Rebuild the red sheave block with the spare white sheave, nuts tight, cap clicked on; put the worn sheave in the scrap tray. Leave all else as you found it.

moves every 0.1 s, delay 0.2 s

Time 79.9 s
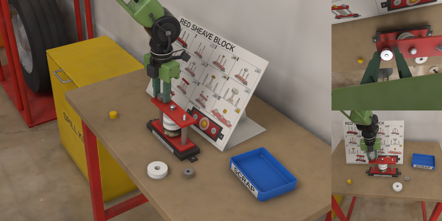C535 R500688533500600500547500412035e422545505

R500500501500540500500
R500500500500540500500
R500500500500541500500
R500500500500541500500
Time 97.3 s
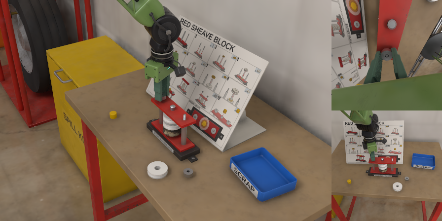C535 R500688533500600500465500406025e422544505

R499499500500458500500
R499499500500458500500
R499499500500458500500
R499499500500458500500
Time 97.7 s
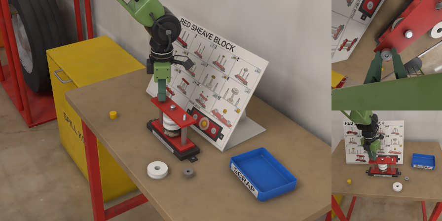C535 R500688533500600500527500404025e422544505

R499500500500458500500
R499500500500458500500
R499500500500458500500
R499499500500458500500
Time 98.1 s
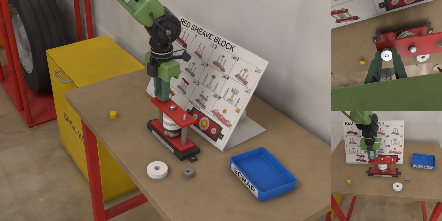C535 R500688533500600500573500432025e422544505

R499499500500458500500
R499499500500458500500
R499499500500458500500
R500499500500458500500
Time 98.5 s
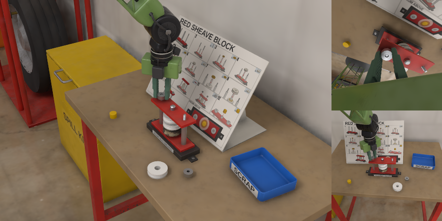C535 R500688534500600500599500487025e421544505

R500499500500458500500
R500499500500458500500
R500499500500458500500
R500499500500458500500
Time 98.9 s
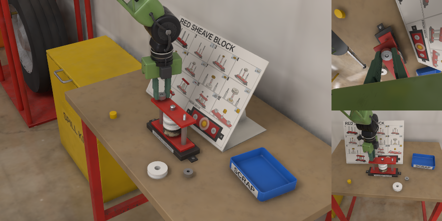C535 R500688533500600500588500548025e422544505

R500499500500458500500
R500500500500458500500
R500500500500458500500
R500499500500458500500
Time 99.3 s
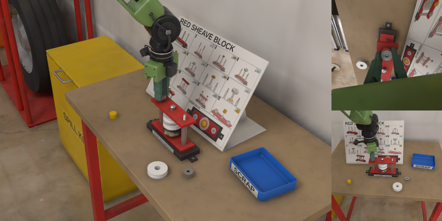C535 R500688533500600500543500590025e422544505

R500499500500466500500
R500500500500482500500
hold
hold
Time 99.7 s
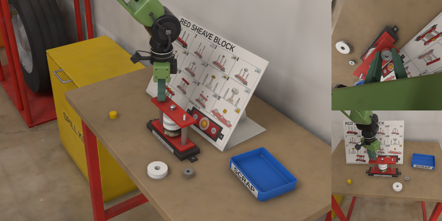C535 R500688533500600500491500600025e422544505

R500500500500517500510
R500500500500534500500
R500500500500540500500
R500500500500541500500
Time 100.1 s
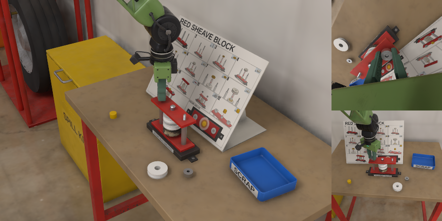C535 R500688533500600500506500600030e422544505

R500500500500541500500
R500500500500541500500
R500500500500541500500
R500500500500540500500
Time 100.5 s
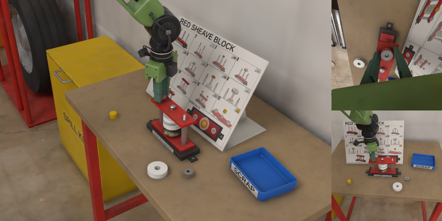C535 R500688533500600500568500573035e421544505

R500500500500540500500
R500500500500541500500
R500499500500541500500
R500499500500541500500
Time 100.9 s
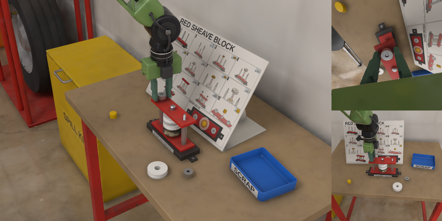C535 R500688533500600500598500521035e421544505

R500500500500541500500
R500501500500540500500
R500500500500540500500
R500500500500541500500
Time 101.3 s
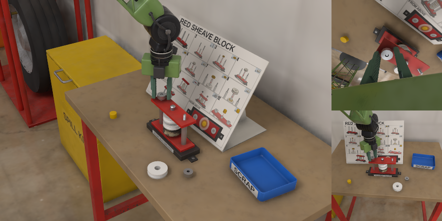C535 R500688533500600500595500469035e421544505

R500500500500541500500
R500500500500541500500
R500500500500541500500
R500500500500540500500
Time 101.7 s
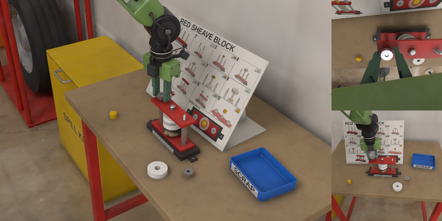C535 R500688533500600500554500416035e421544505

R500500500501540500500
R500500500501541500500
R500500500500541500500
R500500501500541500500
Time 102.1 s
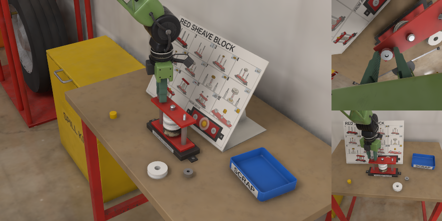C535 R500688533500600500497500400035e421544505

R500500500500541500500
R500500500500541500500
R500500500500540500500
R500500500500540500500
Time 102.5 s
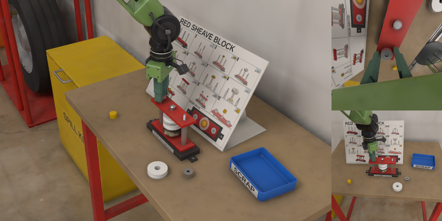C535 R500688533500600500446500416035e421544505

R500500500500541500500
R500500500500541500500
R500500500500541500500
R500500500500541500500
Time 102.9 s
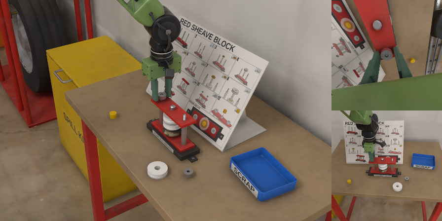C535 R500688533500600500405500468035e421544505

R500500500500540500500
R500500500500534500465
R500500500
R500500500500497500500
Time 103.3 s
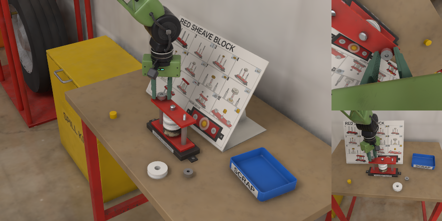C535 R500687533500600500403500525033e421544505

R500500500500477500500
R500500500500463500500
R500499500500458500500
R500499500500458500500
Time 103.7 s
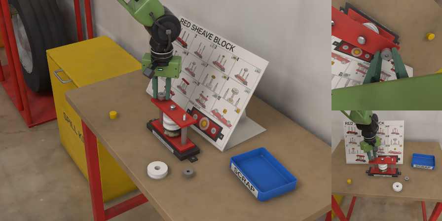C535 R500688533500600500400500499027e421544505

R500499500500458500500
R500499500500458500500
R500499500500458500500
R500499500500458500500
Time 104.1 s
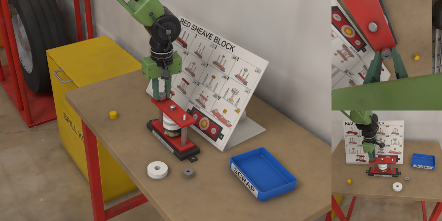C535 R500688533500600500415500447027e421544505

R500499500500458500500
R500499500500458500500
R500499500500458500500
R500498500500458500500
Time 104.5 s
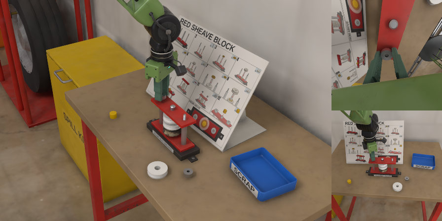C535 R500688533500600500470500405027e421544505

R500498500500458500500
R500498500500458500500
R500498500500458500500
R500498500500458500500
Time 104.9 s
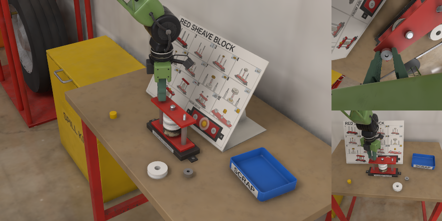C535 R500688533500600500531500405027e421544505

R500498500500458500500
R500498500500458500500
R500498500500458500500
R500498500500458500500
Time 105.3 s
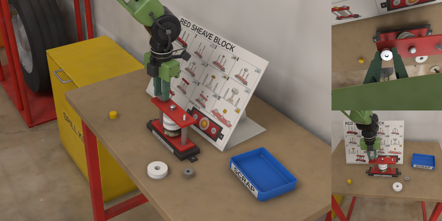C535 R500687533500600500576500435027e421544505

R500498500500458500500
R500498500500458500500
R500497500500458500500
R500497500500458500500
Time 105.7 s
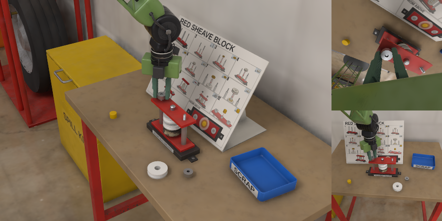C535 R500687533500600500600500500027e421544505

R500497500500458500500
R500497500500458500500
R500497500500458500500
R500497500500458500500
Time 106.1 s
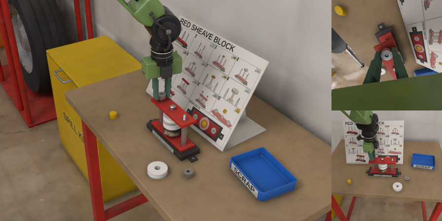C535 R500687533500600500581500558027e421544505

R499499500500458500500
R499501500500458500500
R499500500500458500500
R500499500500459500500
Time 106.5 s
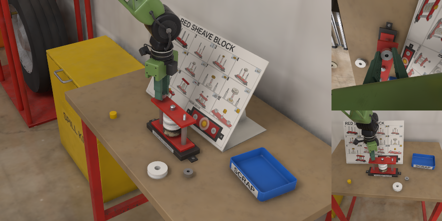C535 R500687533500600500532500595027e421544505

R500500500500471500500
R500500500500487500500
hold
hold
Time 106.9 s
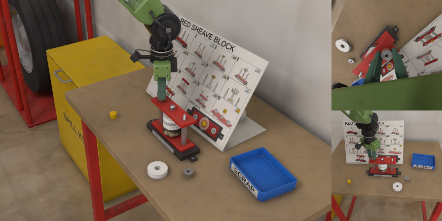C535 R500687533500600500490500599027e421544505

R501488499500501500500
R502476496500503500500
R509470486500506500500
R517474476500508500500
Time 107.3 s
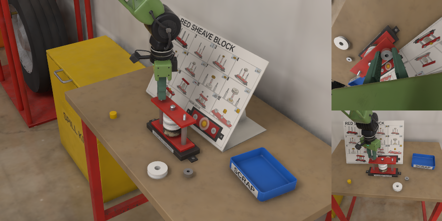C535 R500683533500600500491500600027e419541504

R525485466500510500500
R528495460500510500500
R530507458500511500500
R529514458500511500500
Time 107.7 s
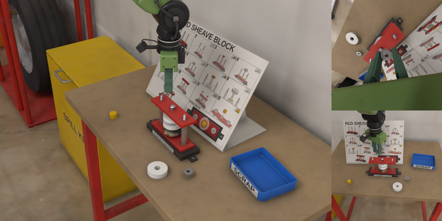C535 R508674522500600500503500600027e421541495

R527519460500510499500
R527522462500510499500
R525528464500510500500
R524531466500510500500
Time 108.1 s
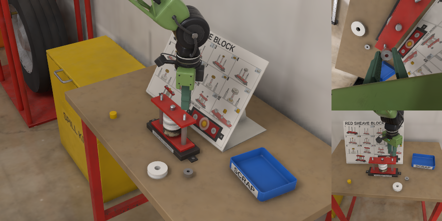C535 R522682502500600500521500598027e431549485

R522536469499511500500
R519539473499511499500
R515544478500510499500
R512545483500509499500
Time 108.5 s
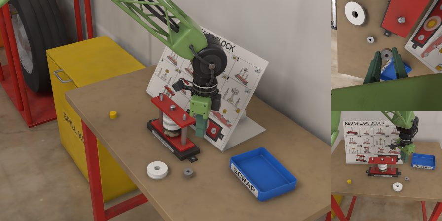C535 R530695490499600500534500594027e442561478

R508541489500508500500
R503534495500507500500
R501523499
R500514500
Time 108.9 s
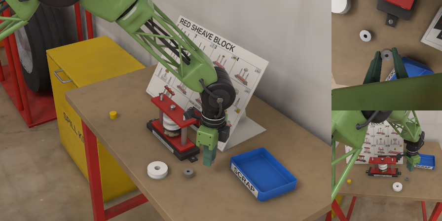C535 R535714484500600500547500588027e450573476

R500506500
hold
hold
R500500500500500500510
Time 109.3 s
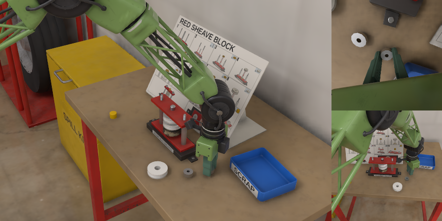C535 R535718484500600500548500588027e451575476

R500499500
hold
hold
hold
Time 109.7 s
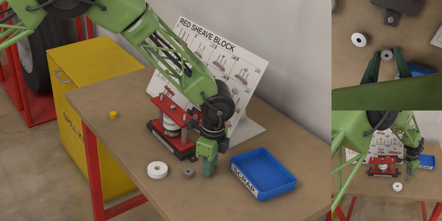C535 R535718484500600500548500588037e451575476

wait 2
R500488501500501500500
R499474501500503500504
R497460504500506500500
R494454508500509500512
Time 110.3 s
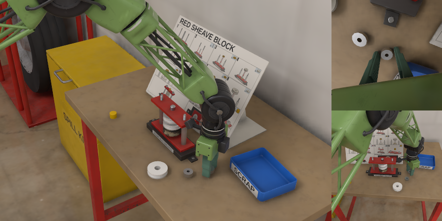C535 R535713484500600500550500587040e449572476

R489453515500511500500
R484455521500511500516
R481461528500511500500
R478466532500511500506
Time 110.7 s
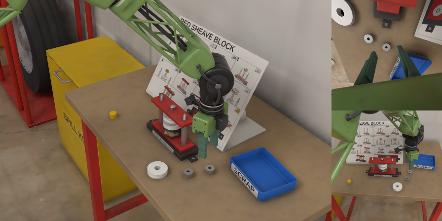C535 R531695489500600500560500580054e440559479

R474474536500511501500
R472481539500511501500
R470490541500511501500
R471498541500511500500
